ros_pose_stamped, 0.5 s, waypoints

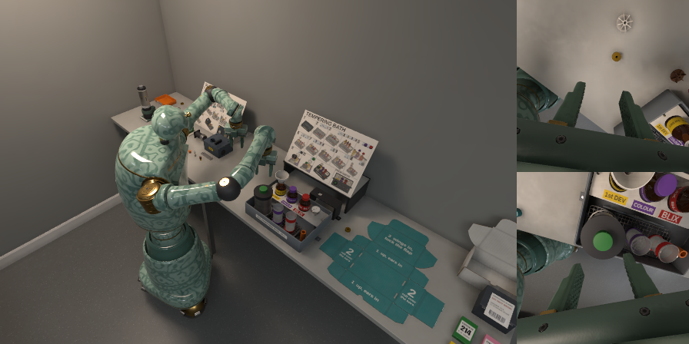R 533 -32 1078, 0 0 -100, 97 -24 0, 53. L 398 249 1033, 0 0 -100, 98 -22 0, 46. Base. Camera 492 -1103 2008, 1 76 -65, 100 -1 0
right_pose: {position: {x: 0.5327, y: -0.0321, z: 1.0776}, orientation: {x: -0.788, y: -0.615, z: 0.002, w: 0.001}}
right_gripper: {position: 0.0527}
left_pose: {position: {x: 0.3975, y: 0.2487, z: 1.0326}, orientation: {x: -0.780, y: -0.626, z: -0.002, w: 0.000}}
left_gripper: {position: 0.0456}
base: {forward: 0.0000, left: 0.0000, turn_left: 0.000}

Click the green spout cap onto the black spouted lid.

right_pose: {position: {x: 0.5333, y: -0.0330, z: 1.0920}, orientation: {x: -0.788, y: -0.615, z: 0.002, w: 0.001}}
left_pose: {position: {x: 0.3975, y: 0.2486, z: 1.0325}, orientation: {x: -0.780, y: -0.626, z: -0.002, w: 0.000}}
base: {forward: -0.0001, left: 0.0000, turn_left: 0.000}
